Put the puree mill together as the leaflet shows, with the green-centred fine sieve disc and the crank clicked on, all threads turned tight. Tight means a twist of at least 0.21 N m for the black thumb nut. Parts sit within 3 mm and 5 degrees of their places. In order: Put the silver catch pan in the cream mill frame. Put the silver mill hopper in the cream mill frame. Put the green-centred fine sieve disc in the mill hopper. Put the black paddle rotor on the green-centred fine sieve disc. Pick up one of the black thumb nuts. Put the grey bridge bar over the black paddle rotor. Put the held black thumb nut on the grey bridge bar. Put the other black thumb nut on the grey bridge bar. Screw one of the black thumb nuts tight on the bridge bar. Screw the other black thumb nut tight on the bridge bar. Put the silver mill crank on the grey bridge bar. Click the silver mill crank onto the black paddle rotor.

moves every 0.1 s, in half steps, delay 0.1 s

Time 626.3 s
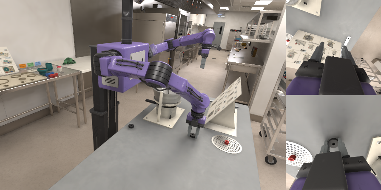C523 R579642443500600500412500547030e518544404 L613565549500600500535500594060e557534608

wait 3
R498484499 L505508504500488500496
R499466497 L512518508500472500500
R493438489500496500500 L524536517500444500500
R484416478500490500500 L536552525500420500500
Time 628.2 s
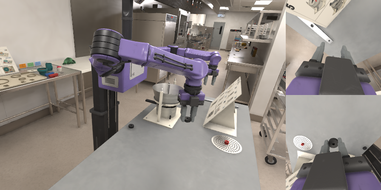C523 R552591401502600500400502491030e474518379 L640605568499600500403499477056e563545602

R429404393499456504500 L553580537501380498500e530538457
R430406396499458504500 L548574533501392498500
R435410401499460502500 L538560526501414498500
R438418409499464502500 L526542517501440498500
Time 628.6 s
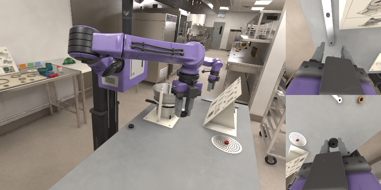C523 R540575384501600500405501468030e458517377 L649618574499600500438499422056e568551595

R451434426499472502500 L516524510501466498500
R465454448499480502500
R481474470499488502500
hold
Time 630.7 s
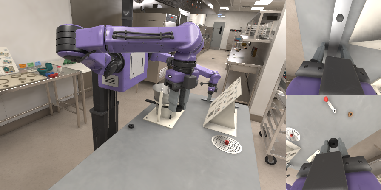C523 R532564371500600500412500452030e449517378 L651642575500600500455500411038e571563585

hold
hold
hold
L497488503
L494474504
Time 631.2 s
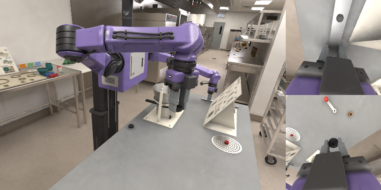C523 R532564371500600500412500452030e449516378 L651642575500600500455500411031e571563585

L491452508
L489438509
L489436509
L489448507498500499500
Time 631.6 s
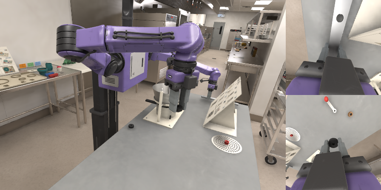C523 R532564371500600500412500452030e449516378 L650635577500600501455500411031e570559590

L494468504
L497484501
hold
hold
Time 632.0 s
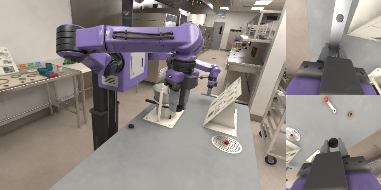C523 R532564371500600500412500452030e449516378 L649630577499600500455500411031e569556593

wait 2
L500498500
L500492500
L500478500
L497452501499500497500
L497420503
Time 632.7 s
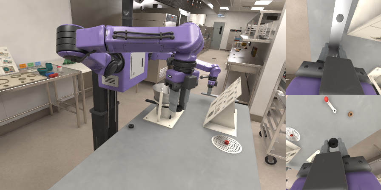C523 R532564371500600500412500452030e449516378 L649629577499600500455500411031e568556594

L494390504
L495368502
L495354502
L495348502
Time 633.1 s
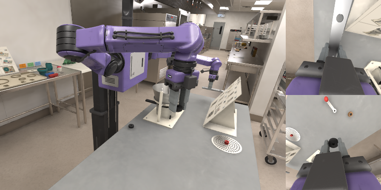C523 R532564371500600500412500452030e449516378 L648614578500600500455500411031e567550597

L495346502
L495346502
L494350500501502498500
L492354493501506498500
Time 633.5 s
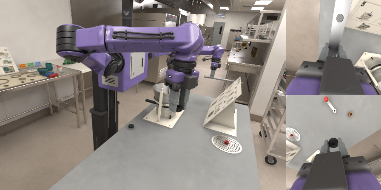C523 R532564371500600500412500452030e449516378 L647589578500600500455500411031e566541599

L488372479501518498500
L485398459500538500500
L479432431500560500500
L477462407500580500500
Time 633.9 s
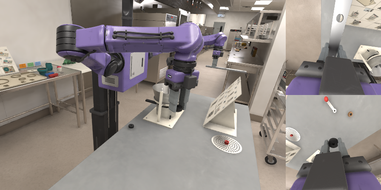C523 R532564371500600500412500452030e449516378 L646568576501600500447500415031e566533596

L472484391500594500500
L471494382498600499500
L470498384498600499500e515498474
L470498390498594499500
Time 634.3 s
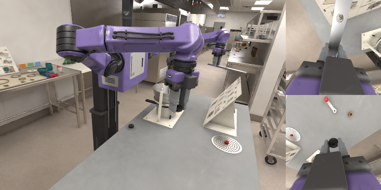C523 R532564371500600500412500452030e449516378 L642563560500600500413500451031e567529593

L474500409498578499500
L481498432498558499500
L489498458498536499500
L495498479498518499500
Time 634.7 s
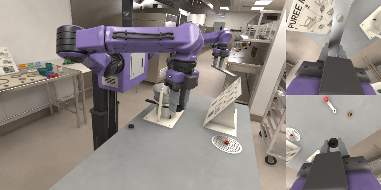C523 R532564371500600500412500452030e449517378 L637564543500600500400500497031e569529589

hold
hold
hold
hold
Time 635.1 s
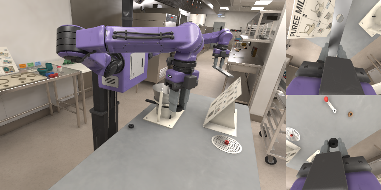C523 R532564371500600500412500452030e449517378 L637564541500600500400500505031e570529588

B495500496
B486500490
B475500484
L489492502498500499500 B466501477
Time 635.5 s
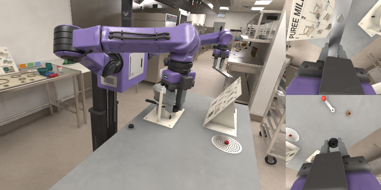C523 R527565371500600501411500454030e445517379 L635565539500600500400500507031e568529588

R487494502 L489492502 B457501471
L492494499 B449502466
B442502463
B437502459
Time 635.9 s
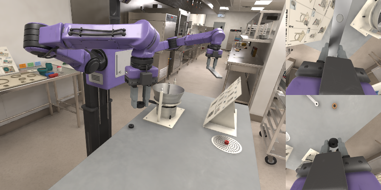C523 R496564375500600501407500462030e418517389 L619564532500600499401500516031e559529587

B434502457
B432503454
B431503453
B432503456
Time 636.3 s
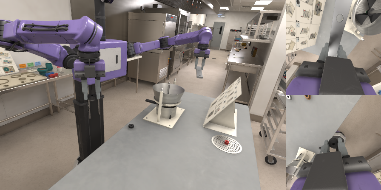C523 R452564385500600500403501475030e378517409 L595564525500600499404500529031e544529587

B435503458
B440502461
B445502465
R504500499499500502500 B452502469
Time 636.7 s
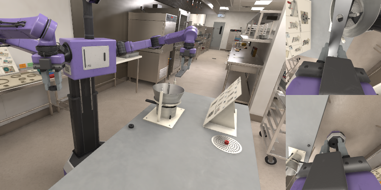C523 R413564401501600500401501487030e342517434 L572563522500600499409500541031e528529589

B461501474
L503500497 B470501482
B480501487
R507502498 L507502498 B490500493
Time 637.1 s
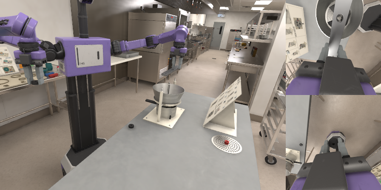C523 R391564412500600500400500494030e321517452 L558563521500600499412501547031e519529592

hold
hold
hold
L497498501
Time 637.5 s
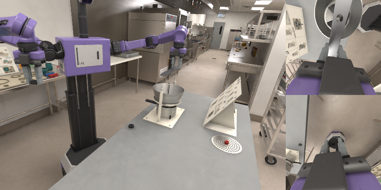C523 R391564413500600500400500494030e318517455 L558564521500600500412500548031e518529592

hold
hold
hold
R501500498
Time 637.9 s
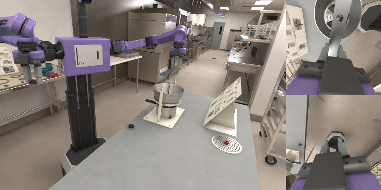C523 R390564413500600500400500495030e318517455 L558564521500600499412500548031e518529592

hold
hold
hold
L497514503
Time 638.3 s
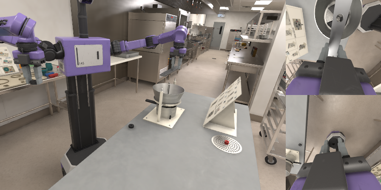C523 R390564413500600500400500495030e318517455 L558564521500600499412500548031e518529592

L497536508
L497564509500498500500
L496580511
L495580509
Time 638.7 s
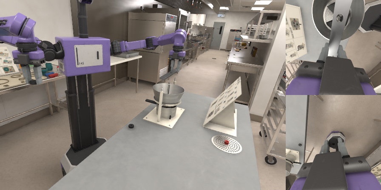C523 R390564413500600500400500495030e318517455 L558571522500600500412500547031e518531594

L496570505
L497554503
L497542501
L497536501
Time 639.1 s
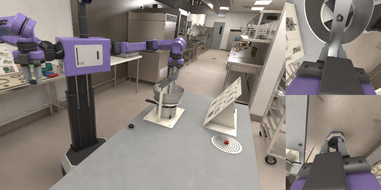C523 R390564413500600500400500495030e318517455 L557582523500600500412500547031e519537597

L498532499
L500528500
L500520500
hold
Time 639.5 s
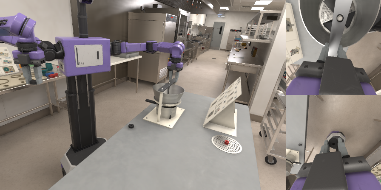C523 R390564413500600500400500495030e318517455 L557588523500600500412500547031e519539598

hold
hold
hold
L500500500500500500521
hold
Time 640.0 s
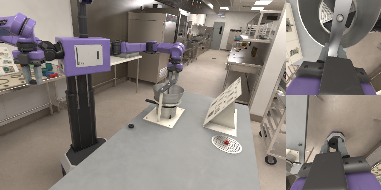C523 R390564413500600500400500495030e318517455 L557589523500600500412500547031e519539598

hold
hold
L500494500
L498478499
L490458492500500500508
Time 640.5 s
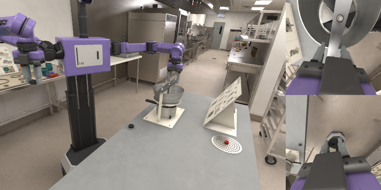C523 R390564413500600500400500495030e318517455 L557589523500600500412500547052e519539598

L476440479
L454438457
L427448430
L403466407
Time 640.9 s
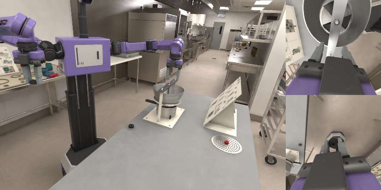C523 R390564413500600500400500495030e318517455 L554581520500600500412500547060e519536596

L387482391
L381494385
L377500384e488502405
L378508386e483508401
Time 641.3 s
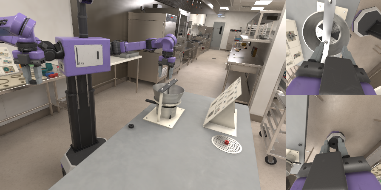C523 R390564413500600500400500495030e318517455 L537576503500600500412500547060e518533584

L380516389
L388534394
L398560404
L411590414
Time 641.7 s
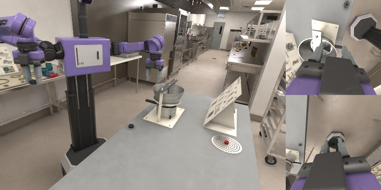C523 R390564413500600500400500495030e318517455 L518578485500600500412500547060e515535568

L422616425
L430634434
L433642437
L436640440
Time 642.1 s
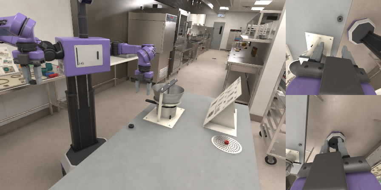C523 R390564413500600500400500495030e318517455 L503595471500600501412500547060e510543555

L439632443
L450612453
L464586464
L478554478
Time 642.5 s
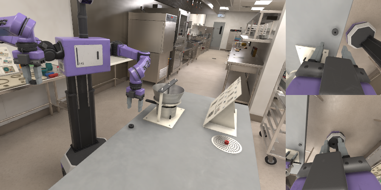C523 R390564413500600500400500495030e318517455 L493617462500600501412499547060e503555545

L491528490
L497512497
hold
hold
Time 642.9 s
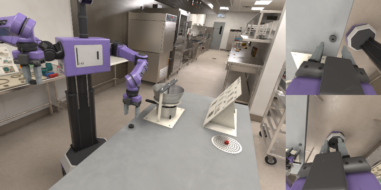C523 R390564413500600500400500495030e318517455 L490624459500600500412500547060e500558542

hold
L503514499
L503530499
L503556497500502500500
L503572497
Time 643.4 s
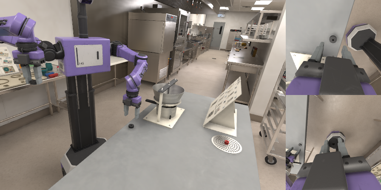C523 R390564413500600500400500495030e318517455 L490626459500600500412500547060e499559542

L501578498
L501570498
L500552500
L500534500
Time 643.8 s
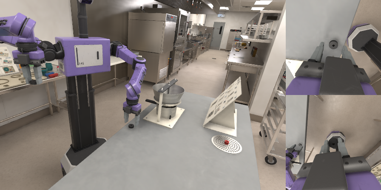C523 R390564413500600500400500495030e318517455 L491637458500600500412500548060e496565540

L500518500
hold
hold
L500500500500500500460
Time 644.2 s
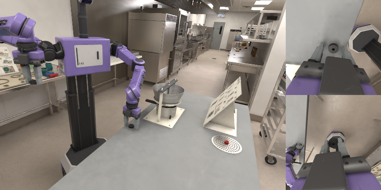C523 R390564413500600500400500495030e318517455 L491642458500600500412500548060e495567540

L500500500500500500460
L500500500500500500460
L500500500500500500490
L500498500500500500490
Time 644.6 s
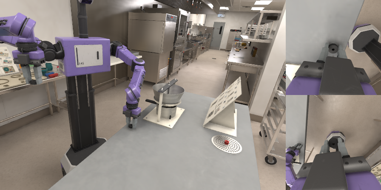C523 R390564413500600500400500495030e318517455 L491642458500600500412500548031e494568540

L500498500500500500490
hold
hold
L499500502
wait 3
R511502510500494500500 L502484501
R525504519500488500500 L501466503
R553506537500476500500 L503434510500498500500
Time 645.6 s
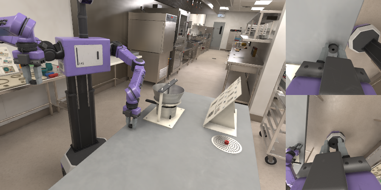C523 R390564413500600500400500494030e318517455 L491642458500600500412500548031e495567540

R577510554500466500500 L505408521500494500500
R601512569500456500500 L510384539500488500500
R617516578501450498500 L515372560502482501500
R624516587501448498500 L518368576502478501500
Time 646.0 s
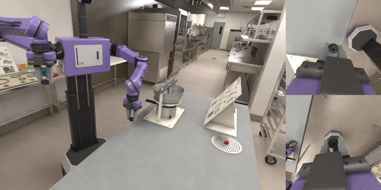C523 R401566420499600500403499477030e324513454 L491628461501600499411501545031e501561544

R624518594501446498500 L519368587502476501500
R618518600501446498500 L519370591502476501500e554442584
R612518606501446498500 L521370594502474501500e545446583
R605518612501446498500 L521368594502474501500
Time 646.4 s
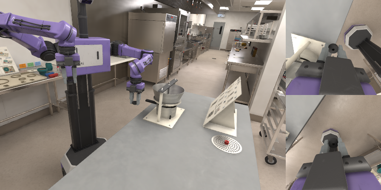C523 R421568435499600500414499450030e339508451 L495607474501600499406501534031e511551557

R599516617501446498500 L521370592502474501500
R590516613501448498500 L518376589504476501500
R580516606501452498500 L517388580504478501500
R563512581501462498500 L512412563502482501500
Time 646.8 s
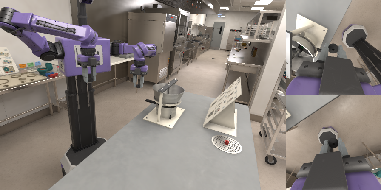C523 R438571453499600499433499426030e355505451 L498586489501600499402501520031e517542570

R544508557503472499500 L508438543502488501500
R525504532 L504464525502492501500
hold
R503500503501498498500
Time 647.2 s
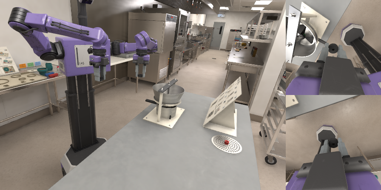C523 R446573464499600500447500415030e364505453 L500574497500600500401500512031e518536577

hold
R500500500
hold
B502500503
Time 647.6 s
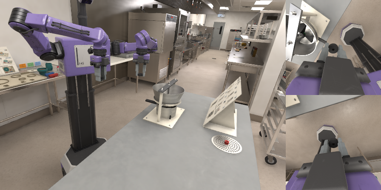C523 R447573465500600500448500415030e365505453 L500573498500600501401500511031e518536578

B510500513
B520501528
R508502496 L507504498 B530501544
R511504498 B539502555
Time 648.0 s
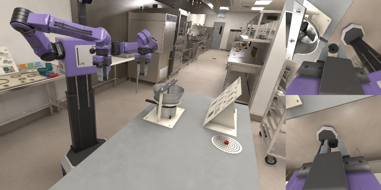C523 R452573464501600500451500413030e372505448 L504572499501600500400501507031e520535579

L508504501 B546503564
R506500502 B550503571
B552504572
L499498504 B552504572
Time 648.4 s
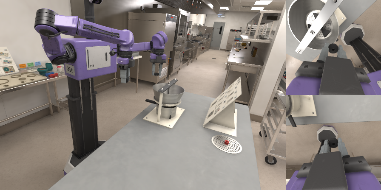C523 R484573464500600500468500405030e407505434 L529573508500600501401500488031e528536591

B550503569
B546503561
B539502553
B530501541
